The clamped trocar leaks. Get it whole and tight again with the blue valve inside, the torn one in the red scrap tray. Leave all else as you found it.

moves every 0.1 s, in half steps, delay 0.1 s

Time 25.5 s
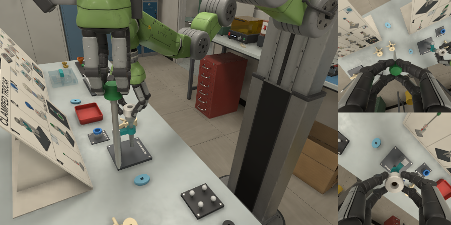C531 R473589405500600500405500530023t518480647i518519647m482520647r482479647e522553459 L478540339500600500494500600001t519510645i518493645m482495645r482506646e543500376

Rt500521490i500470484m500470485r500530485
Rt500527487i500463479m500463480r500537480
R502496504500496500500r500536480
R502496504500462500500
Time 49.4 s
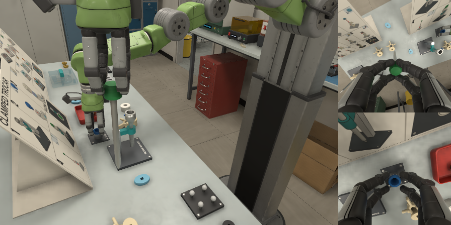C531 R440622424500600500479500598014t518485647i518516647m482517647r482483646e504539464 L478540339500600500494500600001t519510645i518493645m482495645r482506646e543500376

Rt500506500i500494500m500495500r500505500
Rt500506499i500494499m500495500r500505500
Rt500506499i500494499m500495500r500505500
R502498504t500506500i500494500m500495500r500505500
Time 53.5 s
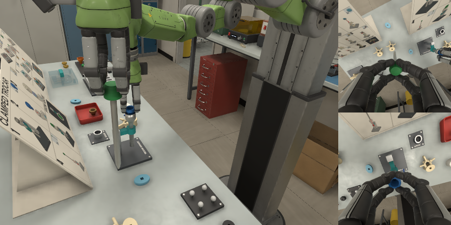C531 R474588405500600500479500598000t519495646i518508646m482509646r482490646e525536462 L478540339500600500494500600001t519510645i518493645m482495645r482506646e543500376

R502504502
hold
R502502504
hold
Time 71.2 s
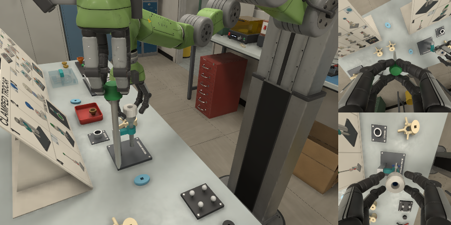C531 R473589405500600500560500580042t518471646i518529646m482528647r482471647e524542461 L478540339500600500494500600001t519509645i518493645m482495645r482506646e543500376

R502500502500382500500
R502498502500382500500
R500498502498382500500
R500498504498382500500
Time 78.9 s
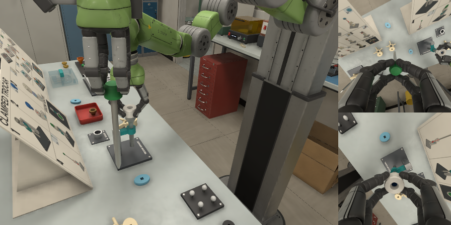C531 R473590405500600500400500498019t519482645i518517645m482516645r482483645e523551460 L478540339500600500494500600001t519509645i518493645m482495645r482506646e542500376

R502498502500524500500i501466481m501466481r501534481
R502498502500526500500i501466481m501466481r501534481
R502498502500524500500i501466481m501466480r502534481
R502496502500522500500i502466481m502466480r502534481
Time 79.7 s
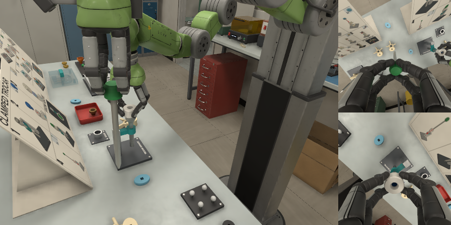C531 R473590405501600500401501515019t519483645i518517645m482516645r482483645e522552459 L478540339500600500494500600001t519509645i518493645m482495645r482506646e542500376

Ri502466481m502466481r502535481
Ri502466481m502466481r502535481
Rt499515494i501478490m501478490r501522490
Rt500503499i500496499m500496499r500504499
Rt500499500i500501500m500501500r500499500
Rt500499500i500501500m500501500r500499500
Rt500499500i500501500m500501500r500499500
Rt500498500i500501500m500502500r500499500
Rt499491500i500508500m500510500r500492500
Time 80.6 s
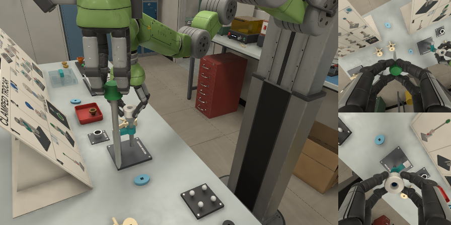C531 R473590405501600500401501515025t520480645i518520645m482519646r482479646e522552459 L478540339500600500494500600001t519509645i518493645m482495645r482506646e542500376

Rt499482500i500516500m500518500r500484500
Rt499485501i500517501m500519500r500481500
Ri500510501m500511501r500489501
Rt500498501m500504501r500496501
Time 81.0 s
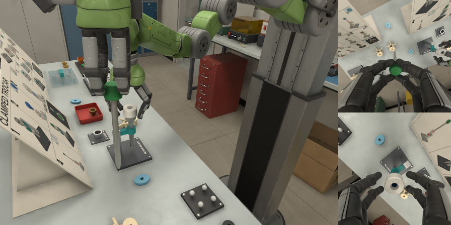C531 R473590405501600500401501515058t518462646i518537647m482538647r482462647e522552459 L478540339500600500494500600001t519509645i518493645m482495645r482506646e543500376

hold
R502492504r500501500
R502478504500496500500
R500462504500492502500
R499448506500490502500
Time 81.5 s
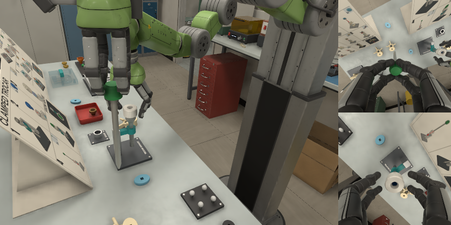C531 R473588405501600500401501513058t519463647i518537647m482538647r482462647e522550459 L478540339500600500494500600001t519509645i518493645m482495645r482506646e542500376

R494446517500488500500 L503498510500502500500
R484456538500488500500 L503496524500506500500
R473470560500488500500 L501496544500510500500
R461484579500488500500 L498496571500514500500
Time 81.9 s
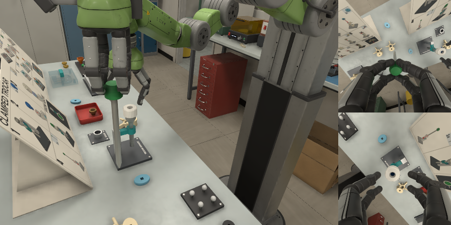C531 R471579409500600500400500505058t519463647i518537647m482538647r482462647e522544462 L478540341500600500496500600001t519509645i518493645m482495645r482506646e543500378

R452494592500488498500 L496496589500516500500
R449500597500488500500 L496496601500518500500
R449500597500488500500 L497496607500518500500
R451498594502488500500 L497496609500516498500e504506554
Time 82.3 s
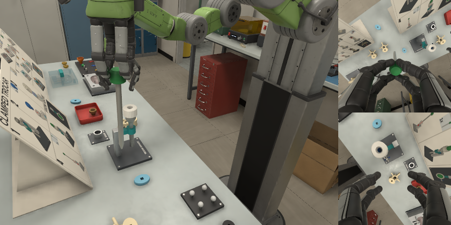C531 R460578430500600499400500495058t519463647i518537647m482538647r482462647e519543472 L477539362499600499509501600001t519509645i518493645m482495645r482506646e546502389

R452498590502488500500e486494520 L499496609502516498500e502504550
R457498580502490502500 L497496609502518500500
R467500564500492502500 L499498607502518500500
R477496547 L496498605502516498500
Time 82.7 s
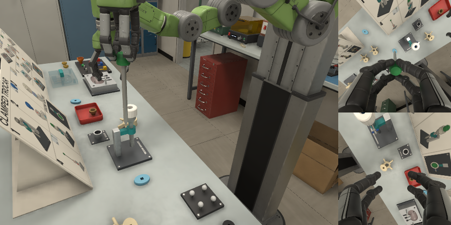C531 R451578445500600500401500488058t519463647i518537647m482538647r482462647e516542478 L476539381499600499520501598001t519509645i518493645m482495645r482506646e547503400

R487498530502498500500 L497498597500516498500
R495498513502498500500 L500498583500518500500
Re509466505 L501502562502516500500
Re511468505 L503504540502514500500
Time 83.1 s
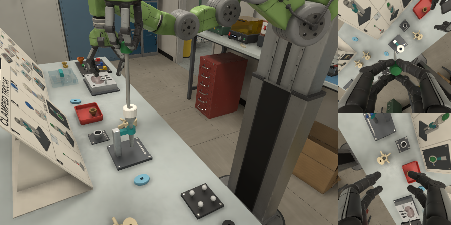C531 R448578451500600500401500486058t519463647i518537647m482538647r482462647e515542480 L475539401500600499533501594001t519509645i518493645m482495645r482506646e548502408

Re511468505 L503504522502512500500
Re511468505 L503506512
Re511468505
Re511468505 L504502502500502500500
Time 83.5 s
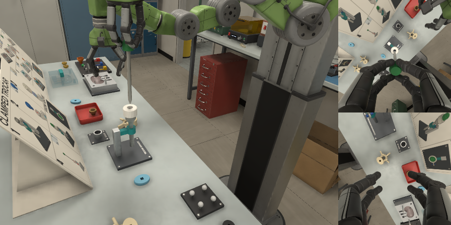C531 R448578450500600500401500486058t519463647i518537647m482538647r482462647e515542480 L475540405500600500538500593001t519509645i518493645m482495645r482506646e548503409

Re511468505
Re511466505
Re511466505
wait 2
R504498498 L504498496
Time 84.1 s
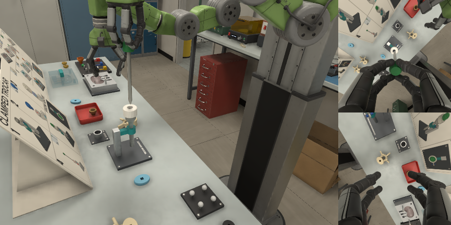C531 R448578450500600500401500486058t519463647i518537647m482538647r482462647e515542480 L475540405500600500539500592001t519509645i518493645m482495645r482506646e548503409

R506496497
hold
R504498500
hold
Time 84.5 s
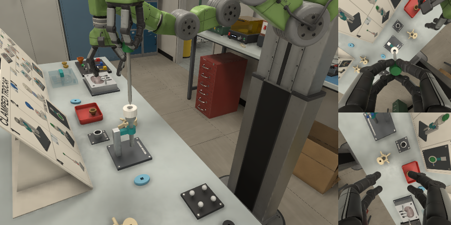C531 R449578450500600500401500486058t519463647i518537647m482538647r482462647e515542480 L475540404500600500539500592001t519509645i518493645m482495645r482506646e548503409

hold
L504506500
L504514498
L504526498
L504534500
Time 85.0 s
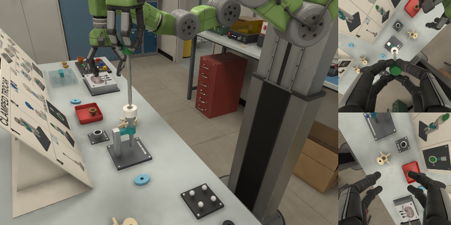C531 R448578450500600500401500486058t519463647i518537647m482538647r482462647e515542480 L475544404500600500539500592001t519509645i518493645m482495645r482506646e548506409

L504548500
L502560500
L500580500
L500596500
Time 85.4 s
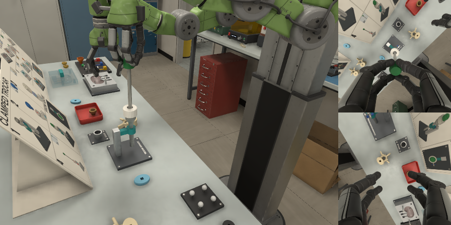C531 R449577450500600500401500486058t519463647i518537647m482538647r482462647e515542480 L474556404500600500539500592001t519509645i518493645m482495645r482506646e548515409

L502606500
L502606500
L504592500
L504572500
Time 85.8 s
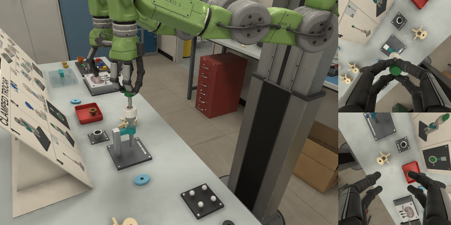C531 R448578450500600500401500486058t519463647i518537647m482538647r482462647e515542480 L474577404501600500539500592001t519509645i518493645m482495645r482506646e550528409

L504546500
L504528500
L504512500
hold
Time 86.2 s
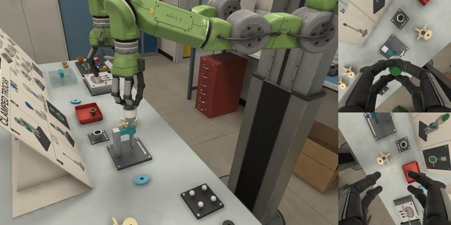C531 R449577450500600500401500486058t519463647i518537647m482538647r482462647e515542480 L474583404500600500539500592001t519509645i518493645m482495645r482506645e550532409

hold
L500500498500500500500
hold
hold
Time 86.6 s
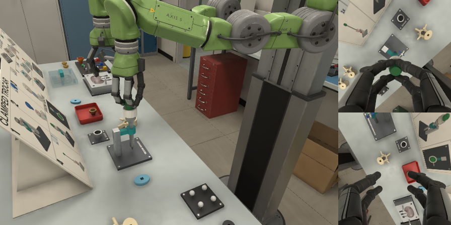C531 R449578450500600500401500486058t519463647i518537647m482538647r482462647e515542479 L473583404500600500539500592001t519509645i518493645m482495645r482506646e550531409

hold
L502498500
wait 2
Lr500489495
Lm500509495r500490495
Lm500508495r500491495
Lr500490495
hold
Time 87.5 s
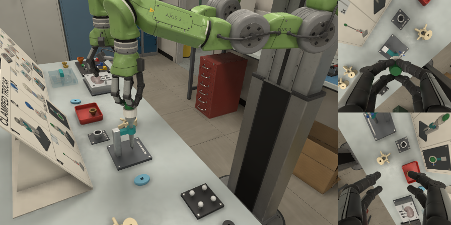C531 R449577450500600500401500486058t519463647i518537647m482538647r482462647e515542480 L473583404500600500539500592001t519509645i518493645m482494644r482506645e550531409

Lm500508496r500491495
Lt499495498i500509496m500507497r500492496
Lt499503500i500500499m500497500r500502499
Lt499514502i500485501m500481502r500517502
Lt499520502i500478501m500474502r500525502
Lt499519501i500478501r500525501
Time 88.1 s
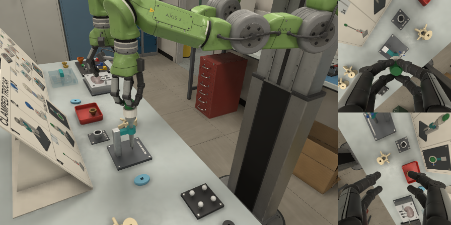C531 R449577450500600500401500486058t519463647i518537647m482538647r482462647e515542480 L473583404500600500539500592015t519518646i518486646m482485646r482514645e550531409

Lt500510500i500487500r500515500
Lt500503500i500495500r500505500
Lt500499500m500499500r500500501
L506496499t500499500r500498500
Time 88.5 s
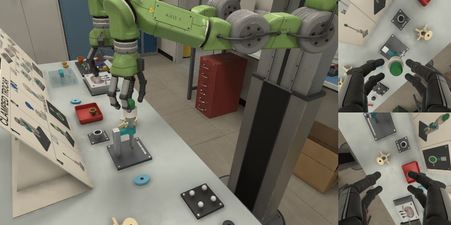C531 R448578450500600500401500486058t519463647i518537647m482538647r482462647e515542480 L473583404500600500539500592046t519531647i518469646m482468647r482533647e550531409

L506484499
L506470497m500501500r500498500
L505450491
L503440475
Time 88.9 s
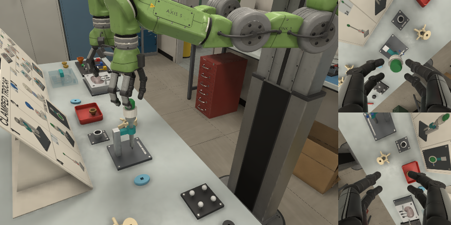C531 R449578450500600500401500486058t519463647i518537647m482538647r482462647e515542480 L474577403500600500539500592045t519531647i518469646m482469647r482531647e550528409

L501448443
L500464415
L500480393
L497488388
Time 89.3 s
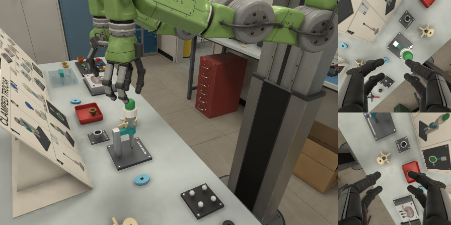C531 R449577450500600500401500486058t519463647i518537647m482538647r482462647e515542480 L473569388500600500539500592045t519531647i518469646m482469647r482530647e548523402

L497494392e478492446
L499494409
L500496436
L501494460
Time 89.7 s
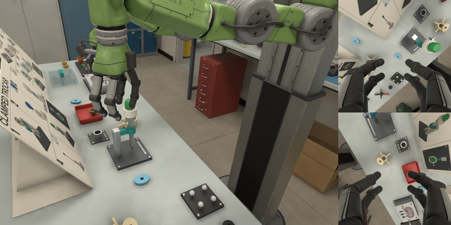C531 R448578450500600500401500486058t519463647i518537647m482538647r482462647e515542480 L472568369500600501539499592045t519531647i518469646m482469647r482530647e545521393

hold
hold
L502498502
hold
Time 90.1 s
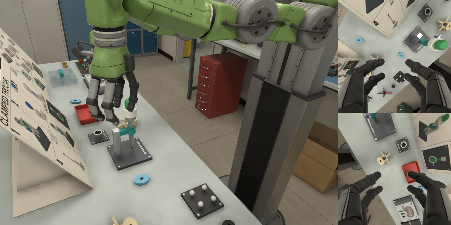C531 R449577450500600500401500486058t519463647i518537647m482538647r482462647e515542480 L472568367500600500539500592045t519531647i518469646m482469647r482530647e544520392

hold
hold
hold
hold
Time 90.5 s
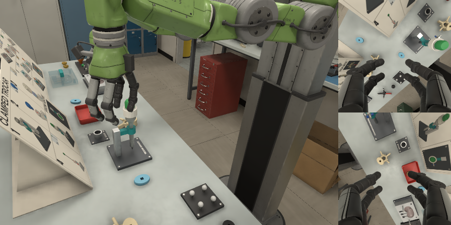C531 R449578450500600500401500486058t519463647i518537647m482538647r482462647e515542480 L472568367500600500539500592045t519531647i518469646m482469647r482530647e544520392

hold
hold
hold
hold
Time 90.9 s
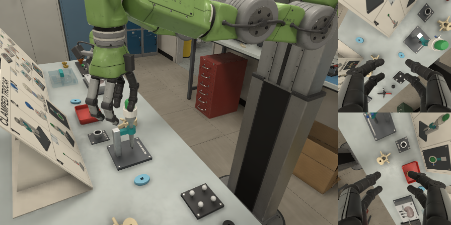C531 R449577450500600500401500486058t519463647i518537647m482538647r482462647e515542480 L472568367500600500539500592045t519531647i518469646m482469647r482530647e544520392

done
